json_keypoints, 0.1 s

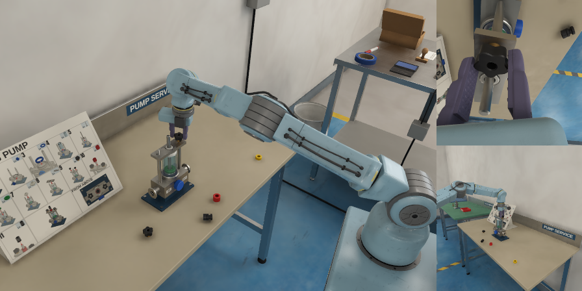R 737 -80 1013, 1 -3 -100, -98 -21 -1, 31. Base. Camera 220 840 1752, 32 -74 -59, -90 -42 5
{"arm": {"points": [735.7, -76.9, 1132.6, 762.4, -74.7, 1012.8, 712.1, -85.3, 1012.4]}, "base": [0.0, 0.0, 0.000]}

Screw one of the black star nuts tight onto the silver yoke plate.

{"arm": {"points": [739.0, -70.6, 1132.6, 759.6, -78.4, 1012.6, 716.6, -69.5, 1012.6]}}
